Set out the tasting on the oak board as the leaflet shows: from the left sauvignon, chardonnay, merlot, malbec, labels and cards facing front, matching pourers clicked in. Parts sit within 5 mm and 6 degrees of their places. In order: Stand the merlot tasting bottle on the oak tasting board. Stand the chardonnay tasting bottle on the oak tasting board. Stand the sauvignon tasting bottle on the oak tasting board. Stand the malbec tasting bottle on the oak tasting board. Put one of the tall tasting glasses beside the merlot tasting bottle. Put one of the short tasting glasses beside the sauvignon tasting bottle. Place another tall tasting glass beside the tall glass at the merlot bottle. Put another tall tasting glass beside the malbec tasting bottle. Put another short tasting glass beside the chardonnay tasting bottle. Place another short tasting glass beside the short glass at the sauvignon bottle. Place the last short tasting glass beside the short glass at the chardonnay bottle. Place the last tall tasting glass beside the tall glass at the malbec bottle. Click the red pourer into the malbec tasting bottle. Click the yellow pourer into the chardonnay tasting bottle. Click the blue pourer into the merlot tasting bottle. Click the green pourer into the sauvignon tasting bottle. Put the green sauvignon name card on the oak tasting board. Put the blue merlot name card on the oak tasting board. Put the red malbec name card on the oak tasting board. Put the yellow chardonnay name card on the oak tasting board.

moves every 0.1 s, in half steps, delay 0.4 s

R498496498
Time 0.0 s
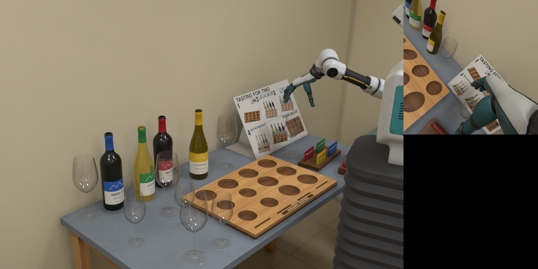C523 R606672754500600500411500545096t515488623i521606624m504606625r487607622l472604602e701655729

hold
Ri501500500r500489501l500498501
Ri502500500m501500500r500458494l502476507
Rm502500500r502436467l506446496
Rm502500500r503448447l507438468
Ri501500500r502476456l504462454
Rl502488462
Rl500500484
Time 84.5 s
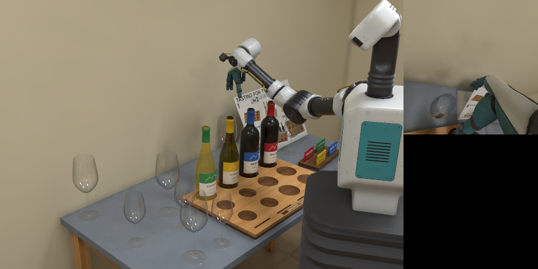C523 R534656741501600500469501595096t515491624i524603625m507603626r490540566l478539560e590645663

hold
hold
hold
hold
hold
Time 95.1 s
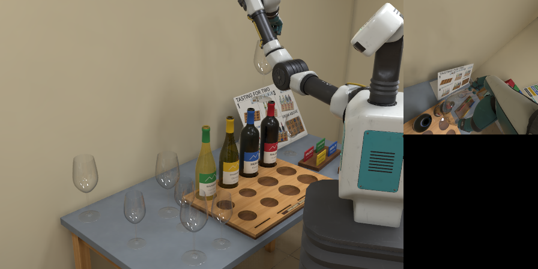C523 R565603723500600500525500597068t516504625i524587625m506587625r490542556l478541551e576611649

B487523500
B493513500
hold
hold
hold
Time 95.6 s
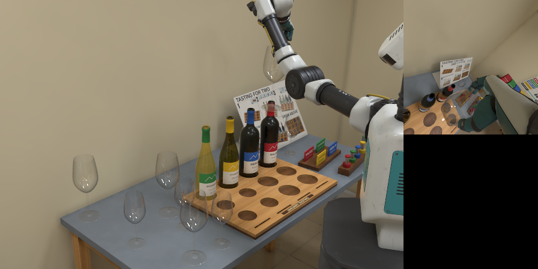C523 R571603699500600500525501597068t516504625i524587625m506587625r490542556l478541551e583610624

hold
hold
hold
hold
hold
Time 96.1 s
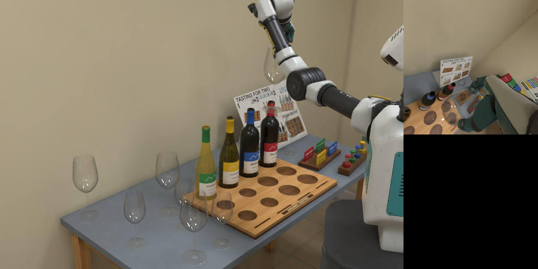C523 R571605699500600499525501597068t516504625i524587625m506587625r490542556l478541551e584610620

hold
R502504496
R503512494
R503530494
R502548496
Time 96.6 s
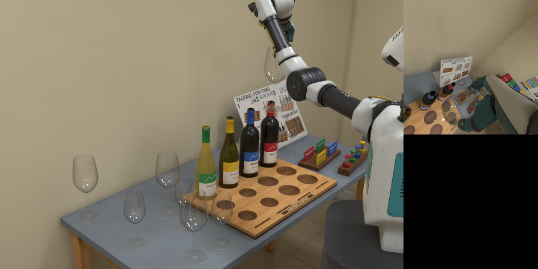C523 R571604698500600499525501597068t516504625i524587625m506587625r490542556l478541551e583610620

R502572496
R504586498
R504596496
R504598496
R503600494
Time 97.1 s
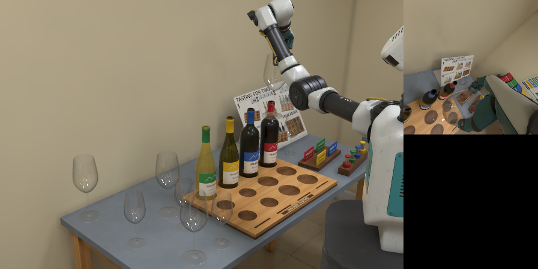C523 R571612698500600500525500597068t516504625i524587625m506587625r490542556l478541551e586618622

R502598496
R502598496
R502598496
R502596496
R500592496
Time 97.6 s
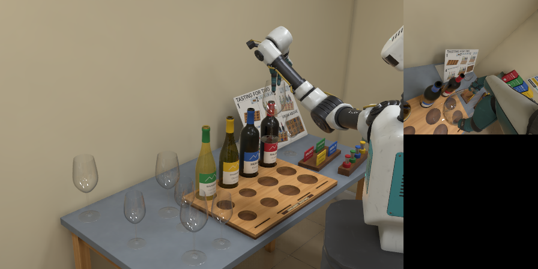C523 R571639698500600500525500597068t516504625i524587625m506587625r490542556l478541551e606638626

R500578496
R500562498
R500540498
R500524496
R502508496
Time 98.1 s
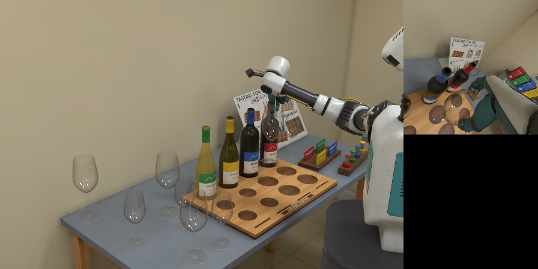C523 R571664698500600499525501597068t516504625i524587625m506587625r490542556l478541551e626642627

hold
hold
hold
hold
hold
